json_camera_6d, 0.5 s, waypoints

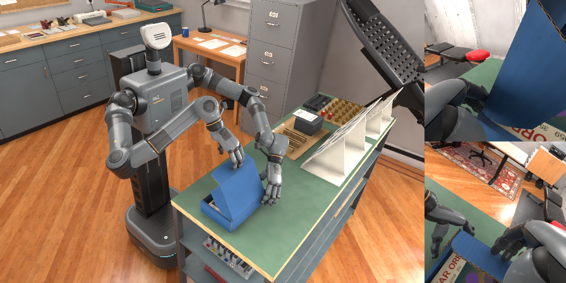R 67 59 1120, 0 72 70, 72 48 -50, 70, tips 17 4 123, 27 89 125, 6 92 125, -16 90 121. L 197 211 1223, -47 79 39, -24 -54 81, 85, tips 17 4 124, 28 -97 125, 6 -98 125, -17 -97 121. Base. Camera 1786, 1 -81 -59
{"right": {"position": [0.067, 0.059, 1.120], "rotation": [0.696, -0.501, 0.514, 0.718, 0.483, -0.502], "gripper": 0.070, "thumb": [0.017, 0.004, 0.123], "index": [0.027, 0.089, 0.125], "middle": [0.006, 0.092, 0.125], "ring": [-0.016, 0.090, 0.121]}, "left": {"position": [0.197, 0.211, 1.223], "rotation": [-0.853, -0.284, -0.439, -0.238, -0.537, 0.809], "gripper": 0.085, "thumb": [0.017, 0.004, 0.124], "index": [0.028, -0.097, 0.125], "middle": [0.006, -0.098, 0.125], "ring": [-0.017, -0.097, 0.121]}, "base": [0.000, 0.000, 0.000]}

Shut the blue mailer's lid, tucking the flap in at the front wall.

{"right": {"position": [0.030, 0.070, 1.172], "rotation": [0.711, -0.488, 0.507, 0.681, 0.659, -0.320], "gripper": 0.069, "thumb": [0.017, 0.004, 0.123], "index": [0.028, 0.090, 0.124], "middle": [0.006, 0.088, 0.124], "ring": [-0.017, 0.090, 0.121]}, "left": {"position": [0.197, 0.211, 1.223], "rotation": [-0.853, -0.284, -0.439, -0.238, -0.537, 0.809], "gripper": 0.085, "thumb": [0.017, 0.004, 0.123], "index": [0.028, -0.097, 0.125], "middle": [0.006, -0.098, 0.124], "ring": [-0.017, -0.098, 0.121]}, "base": [0.000, 0.000, 0.000]}
